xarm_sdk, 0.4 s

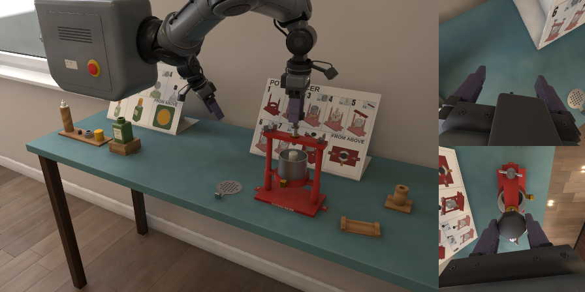R 167 -557 1147, 0 0 -100, -99 -15 0, 49. L 373 -160 1009, 29 -36 -89, -65 -76 9, 94. Base. Camera -784 -886 1549, 76 47 -45, 51 -86 -2
right.set_servo_cartesian([166.7, -557.0, 1147.3, 179.9, 0.0, -81.4])
right.set_gripper_position(439)
left.set_servo_cartesian([372.6, -159.8, 1009.0, 173.9, -26.7, -37.8])
left.set_gripper_position(850)
base.move(0.0, 0.0, 0.0)

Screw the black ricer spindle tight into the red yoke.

right.set_servo_cartesian([165.7, -558.5, 1145.5, 179.9, 0.2, -132.2])
right.set_gripper_position(348)
left.set_servo_cartesian([372.1, -160.2, 1008.9, 173.9, -26.7, -37.8])
base.move(-0.1, 0.0, 0.0)
